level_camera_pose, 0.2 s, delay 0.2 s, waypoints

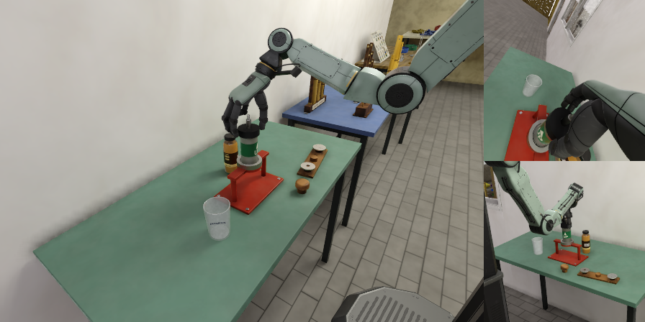R 8 341 763, 0 100 1, -91 0 -42, 75, tips 20 9 149, 31 103 150, 8 103 150, -13 48 79. Camera 1401, -2 52 86, 100 3 0
R502585441500600501409500458075t500500500i500500500m500500500r500500500

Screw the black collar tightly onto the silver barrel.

R502585441500600500456500410075t500499500i500501500m500501500
